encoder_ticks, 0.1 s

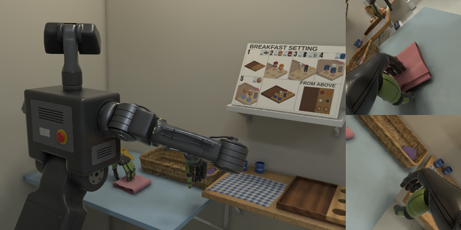R joints 53 69 -77 125 37 -53 53, 421 -233 123, 1 1 -100, 96 28 1, 45, tips 15 16 124, 21 77 125, 4 77 125, -12 77 121, -28 79 109. L joints 64 48 -100 81 137 -41 -92, 444 164 26, 1 -21 -98, -4 98 -21, 55, tips 15 -12 125, 21 -82 125, 4 -82 125, -13 -82 122, -27 -84 109. Torso joints 474. Base. Camera -708 -872 707, 81 53 -23, 55 -83 2
2653,2832,1173,3473,2473,1439,2652,45,15,16,124,21,77,125,4,77,125,-12,77,121,-28,79,109,2779,2599,914,2965,3610,1581,997,55,15,-12,125,21,-82,125,4,-82,125,-13,-82,122,-27,-84,109,474,0,0,2048

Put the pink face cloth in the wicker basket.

2654,2832,1173,3473,2474,1439,2652,45,15,17,124,21,77,125,4,77,125,-12,77,121,-28,79,109,2770,2587,917,2954,3609,1585,994,55,15,-11,125,21,-82,125,4,-82,125,-13,-83,122,-27,-84,109,474,0,0,2048
